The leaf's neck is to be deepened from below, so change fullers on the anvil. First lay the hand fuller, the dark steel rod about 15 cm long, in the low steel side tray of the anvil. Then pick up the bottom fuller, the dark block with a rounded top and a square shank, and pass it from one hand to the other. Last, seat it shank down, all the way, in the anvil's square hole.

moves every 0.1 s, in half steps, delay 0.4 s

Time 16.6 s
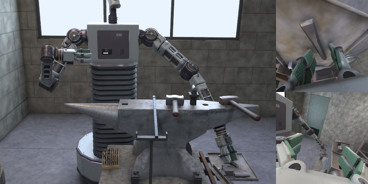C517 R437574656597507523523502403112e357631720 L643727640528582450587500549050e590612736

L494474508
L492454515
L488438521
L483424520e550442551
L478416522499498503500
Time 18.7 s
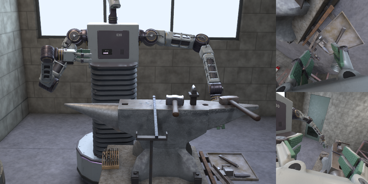C517 R437574656597507523523502403112e357631720 L622672652500582443538553576066e613567765

L471438507491478532500
L471438507493478532500
L471440507493478530500
L471440507493478530500
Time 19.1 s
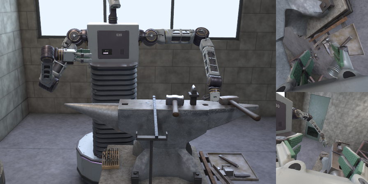C517 R437574656597507523523502403112e357631720 L617662653493579439516562577066e613556769

L471440507491478532500
L471440507491478532500
L471440509493478530500
L471440509493478530500
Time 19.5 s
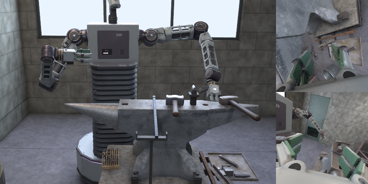C517 R437574656597507523523502403112e357631720 L612650654487573433489566574066e612547774

L471440509491478530500e491498545
L471440507491478530500e492508547
L471438507493478532500e490508543
L471440507493478532500e489504539
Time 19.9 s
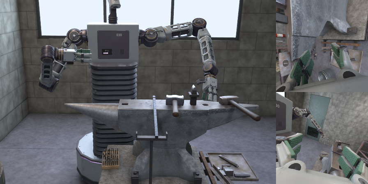C517 R437574656597507523523502403112e357631720 L606638656483566427462565566066e610542781

L472444505493478530500e490502535
L470448499491478530500e492502528
L468452493491478530500e495498516
L465460488493478530500e498494501
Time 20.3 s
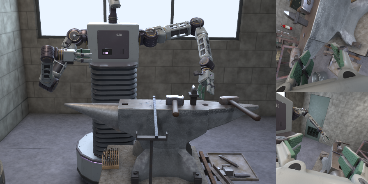C517 R437574657597507523523502403112e357631720 L600626657482558420439557555066e607543791

L463464482493478530500
L463468476493478530500
L461474470491478530500
L457480463491478530500e512488452
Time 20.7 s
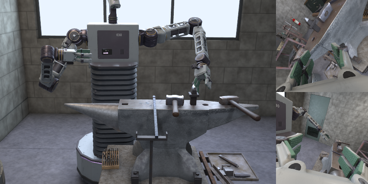C517 R437574656597507523523502403112e357631720 L594617656484549414420544540066e606542795

L456484459491478530500e514494445
L455488456493476532500e516504438
L460490454493476532500e517522440
L467492454493478530500e517538447
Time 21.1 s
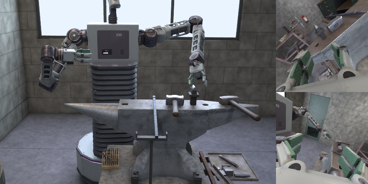C517 R437574656597507523523502403112e357631720 L586612650488541410407527524066e607539789

L473496460491482524500e516548457
L484500469495490512500e511538467
L491500480e505524475
L495502485500500500500e504510478
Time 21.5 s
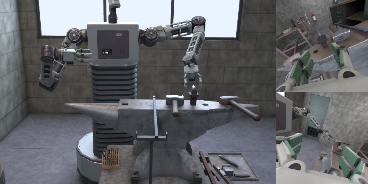C517 R437574656597507523523502403112e357630720 L578611640495535406400505507066e611542778

L493498483e503506476
L495498483e502502474
L495504483e502504474
L495500483e500504475
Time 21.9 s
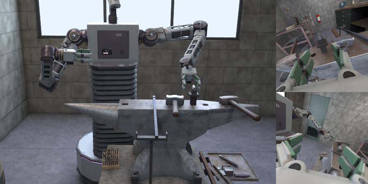C517 R437574656597507523523502403112e357631720 L576612634498533406400500502066e612548772

L494498487e499504477
Le501504489
L498494501
hold
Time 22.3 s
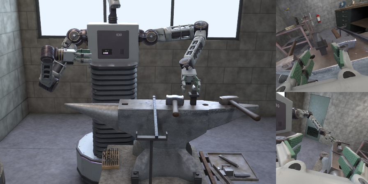C517 R437574656597507523523502403112e357631720 L575612630498533406400500502066e612547767

hold
hold
hold
hold
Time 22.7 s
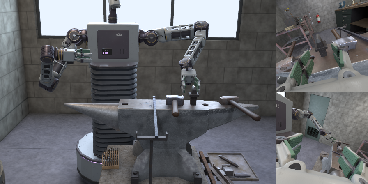C517 R437574657597507523523502403112e357631720 L575612629498533406400500502066e612547766

L497496505
hold
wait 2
L498498492e500504485
L499502484e501506477
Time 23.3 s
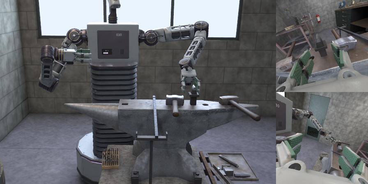C517 R437574656597507523523502403112e357631720 L575612629498533406400500502066e612547766

L498504486e500508479
L499498496e502504493
Le502504499
hold
hold
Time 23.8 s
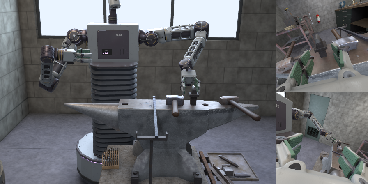C517 R437574656597507523523502403112e357631720 L575613626498533406400500502066e612547763

hold
L500500494e501510491
L500504487e502514487
L502508485e501518483
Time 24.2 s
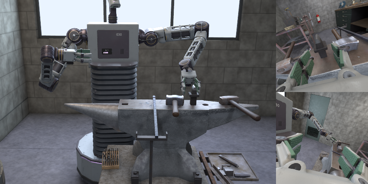C517 R437574656597507523523502403112e357630720 L575613626498533406400500502066e612548763

L502506485498500501500e500514481
L501504483
L500502481
L500506479
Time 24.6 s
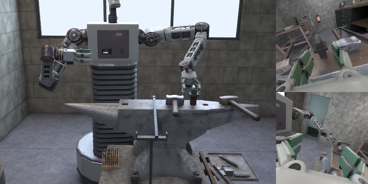C517 R437574656597507523523502403112e357631720 L575615624498533406400500502066e612550760

L497506476
L497504478
L497502484
L498498492
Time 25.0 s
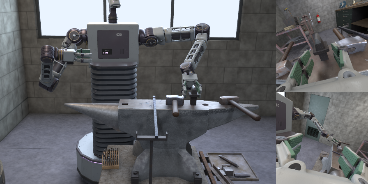C517 R437574656597507523523502403112e357630720 L575617619498532405400500502066e612550755

hold
hold
L499496504500500500460
L499496503500500500460
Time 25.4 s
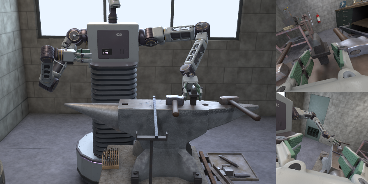C517 R437574656597507523523502403112e357630720 L575618615498532405400500502066e611548749

L499496503500500500460
L499496503500500500460
L499496503500500500490
L499496503500500500490
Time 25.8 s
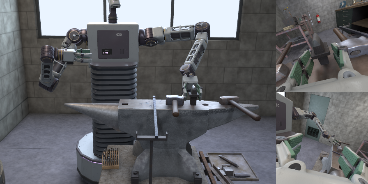C517 R437574656597507523523502403112e357630720 L575618615498532405400500502055e611548749

L499496503500500500490
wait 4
R504498499501502502460 L499490503e495486491
R513496494502506506460 L499482503e493474490
R525496488503512510460 L498464501e492464494
R537494484502516514463 L496444501e492456500
R550494478504522520500 L494424502e485438500
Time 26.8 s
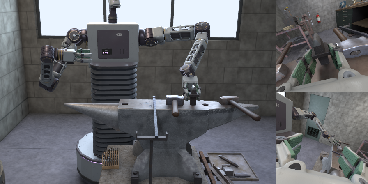C517 R437574656597507523522502403112e357630720 L575618615498532405400499502049e611547749

R558494471505526523500 L490414503497502499500e476422497
R562494470506528525500 L476418503497508499500e471420494
R561494468506528525500 L458434505497514499500e473436494
R562494470505528523500 L439458507497520499500e480462490
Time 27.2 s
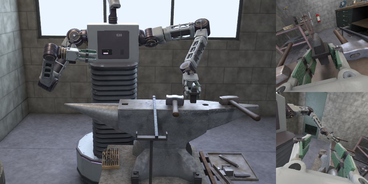C517 R444574653598515514514506401066e355628715 L575612615498533406400499502049e609537749

R562492470505528523500 L427478508498526501500e495496491
R564492469506528525500 L421488508498530501500
R564492469506528525500 L418492511498530501500
R564494471506528525500 L416492512498530501500
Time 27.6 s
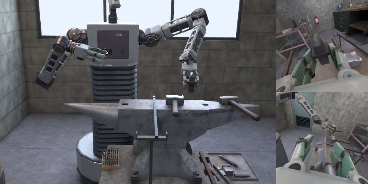C517 R457573646595532497493512401066e355620705 L569599616491533406400500509049e603523749

R562492472505528523500 L414492513498530501500
R562492472505528523500 L415490510498530501500
R561492473506526525500 L418492511496528501500
R555494476507524523500 L426490511496526501500
